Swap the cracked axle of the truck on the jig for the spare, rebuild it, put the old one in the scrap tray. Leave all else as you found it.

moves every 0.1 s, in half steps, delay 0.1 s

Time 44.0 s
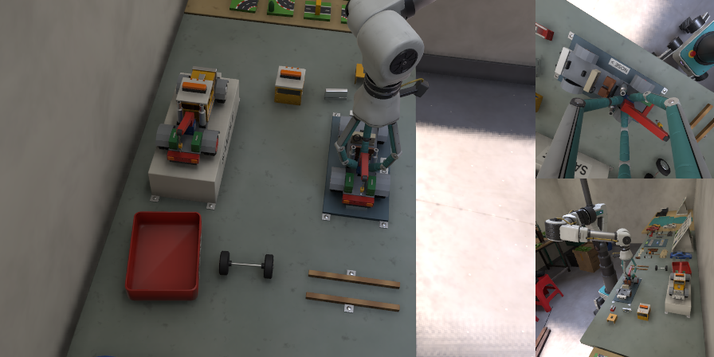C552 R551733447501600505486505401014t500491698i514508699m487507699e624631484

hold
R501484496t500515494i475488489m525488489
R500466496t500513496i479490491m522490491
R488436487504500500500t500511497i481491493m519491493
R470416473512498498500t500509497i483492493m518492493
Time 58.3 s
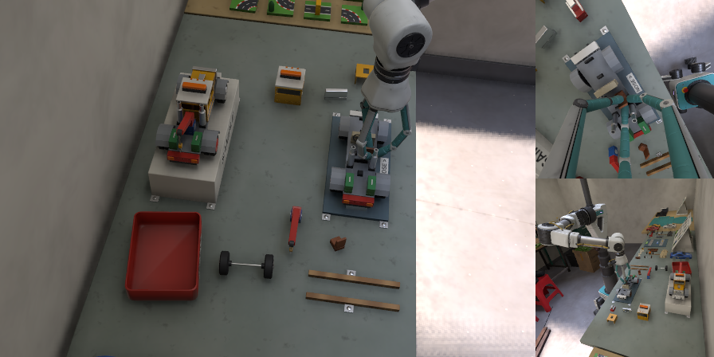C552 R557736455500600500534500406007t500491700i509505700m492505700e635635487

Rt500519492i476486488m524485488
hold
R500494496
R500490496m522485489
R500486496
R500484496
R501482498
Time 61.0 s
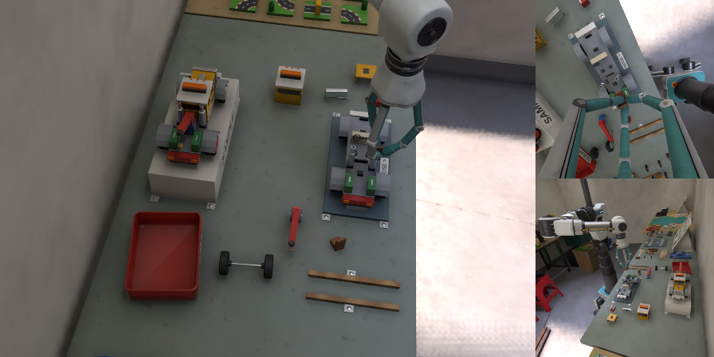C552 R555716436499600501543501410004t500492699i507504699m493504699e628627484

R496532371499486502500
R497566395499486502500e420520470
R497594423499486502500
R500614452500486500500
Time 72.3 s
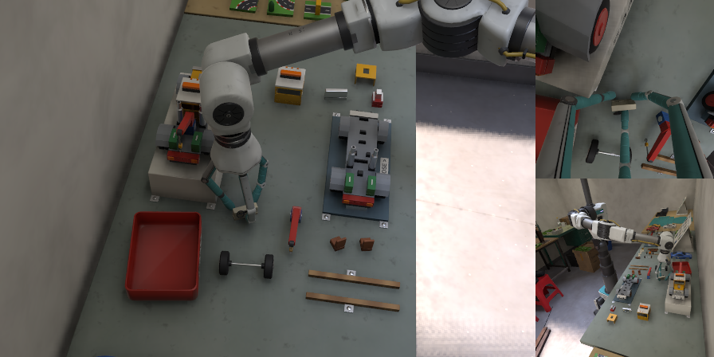C552 R497748430511599501597490478032t500474700i518510699m482510700e573649447

Rt500502499
R504494501t500502500
R504484501t500502500
R504466501t500503500i498499500m503498500
R504434501499506502500t500506500i497499501
R506402502501512503500t500503499i498500500m502499499
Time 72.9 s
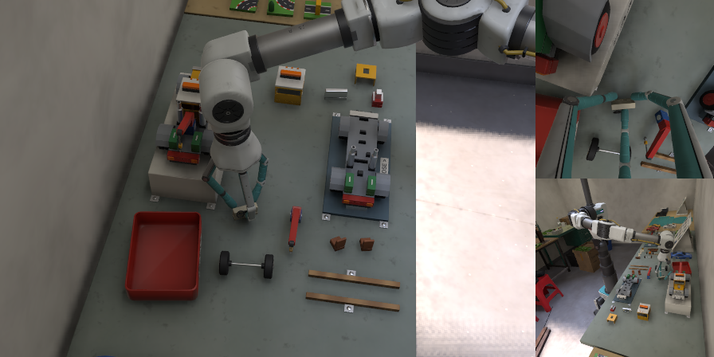C552 R497746430511599501597490478028t500478700i517509699m484509700e573648447

R514376503500516504500t500507498i493496498m508495497
R528368505500520504500t500502500i499499500m499500500
R557380514500522504500m498501501
R585404524502522505500
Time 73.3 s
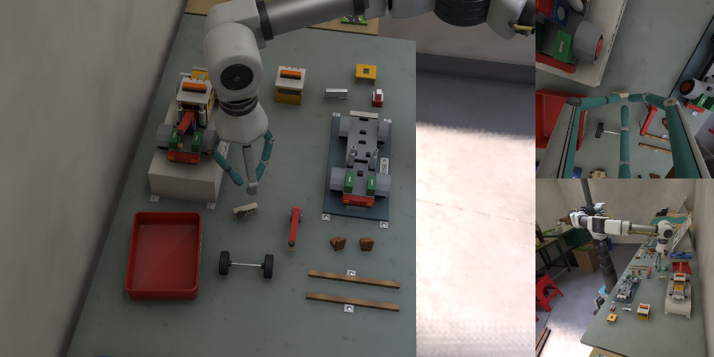C552 R499728431508600501595492470018t500484699i513507699m487507698e577639453

R612438532502522505500
R629466539500522504500
R639484541500522504500
R642494542499522504500
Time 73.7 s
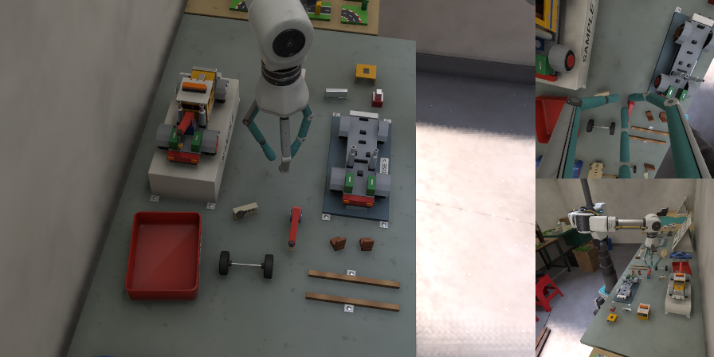C552 R515719437505600501591496459021t500483700i514508700m485508699e591631467

R643496541500522504500e633490575
R645498541499524504500e638492569
R645498541499524502500
R640504539499522502500
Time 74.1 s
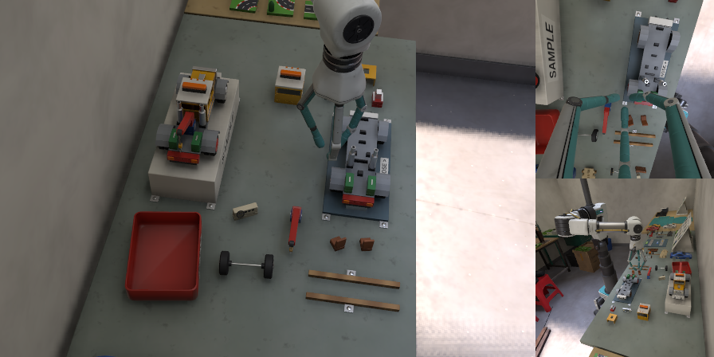C552 R537718444502600501586499448021t500483700i514508700m485508699e612629479

R620524533499520502500
R594546525499516502500
R559566515499512502500
R532574506
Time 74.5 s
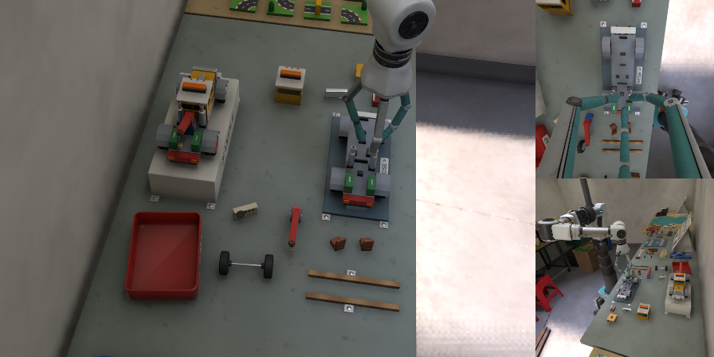C552 R555722449500600500580500440021t500483700i514508700m485508699e632630486

R513564501
R505548498
R501526496
hold
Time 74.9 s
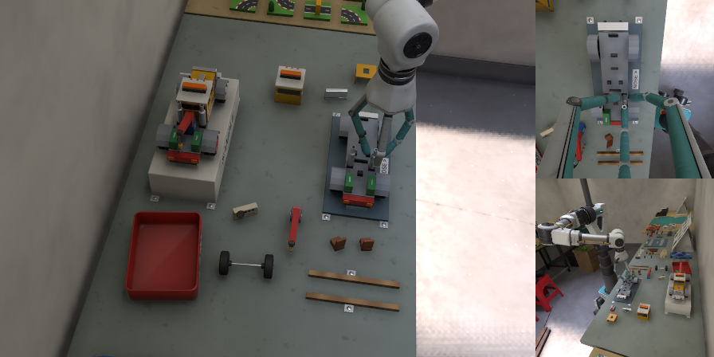C552 R557732450500600500578500438021t500483700i514508700m485508699e634635487

hold
hold
R501498498
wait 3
R500498496
Rt500503500i497499500m502499500
Rt500505500i495498500m504498500
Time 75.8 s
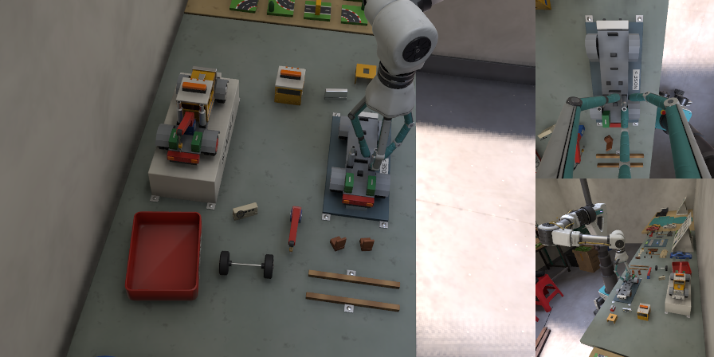C552 R557734450500600500579500438021t500483700i514508700m485508699e634635487

Rt500505500i495497500
Rt500505500i496497500m504498500
Rt500501500m501499500
Rt500506497i492495496m508496497
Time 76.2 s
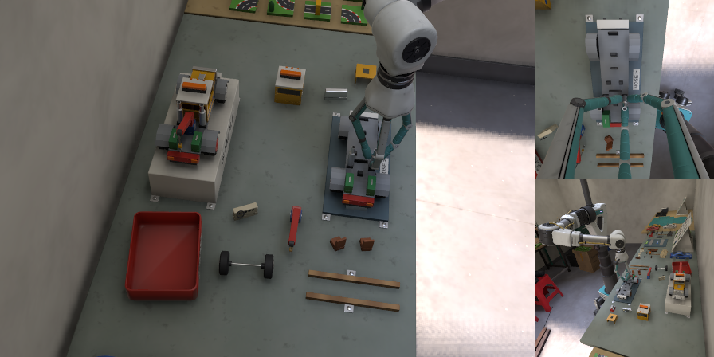C552 R557734450500600500579500438011t500489700i510506700m489506699e634635486

Rt500510496i486492494m513493495
Rt500512495i485491493m514492494
R499496497t500512496i484491493m514491494
R499490497
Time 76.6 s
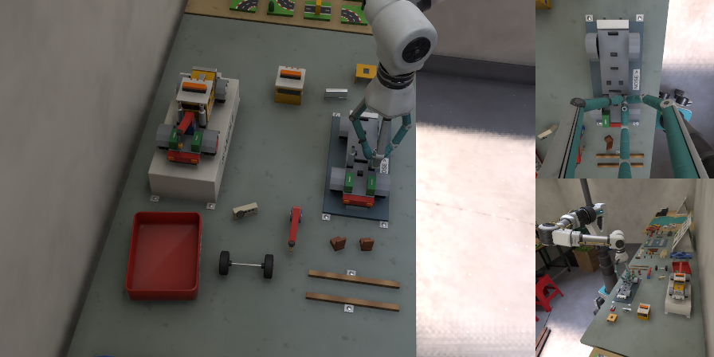C552 R557734450500600500579500438007t500490698i508505699m491505699e634636486

R501484498
R501474496
R501466496
R501466496
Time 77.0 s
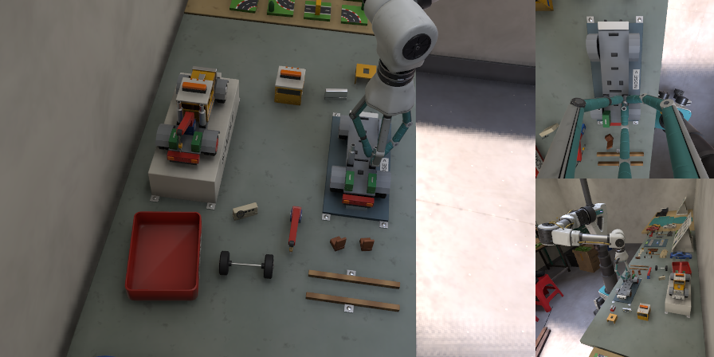C552 R557732450500600500579500438007t500490699i508505699m491505699e634635487

R500470496t500513495i483490492m515491493
R502478494t500516494i481489491m516490492
Rt500517493i478488490m519489491
Rt500512495i485491493m513492494
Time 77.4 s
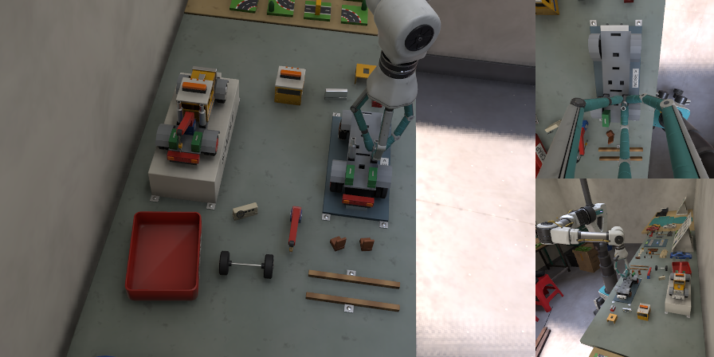C552 R557728450500600500579500438007t500490699i508505699m491505698e635634487

hold
Rt500512496
Rt500514495i483489492m516490493
Rt500516495i481488491m519489492
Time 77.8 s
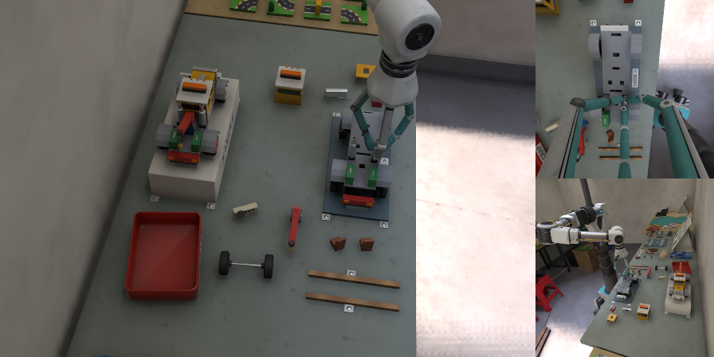C552 R557727450500600500579500438007t500490698i508505699m491505698e635634487

R499496497t500518493i478486489m521488490
R490490498e494492498
R477484499502500501500t500517493
R448482505m520487490
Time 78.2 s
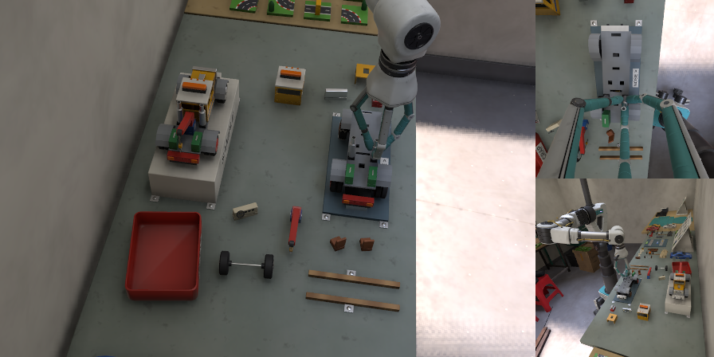C552 R556727450500600500579500438006t500490698i508505699m491505698e635633487

R421486509503498503500
R393490515502498505500
R377494517504498506500e409500474
R368506516504498506500e403504467
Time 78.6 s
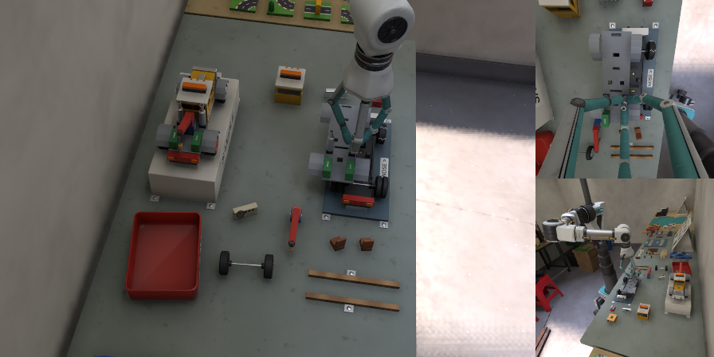C552 R544725452499600501579501439006t500490698i508505699m491505698e627632485

R370522517504498506500
R389546513504498506500
R418570510504498506500
R450580506
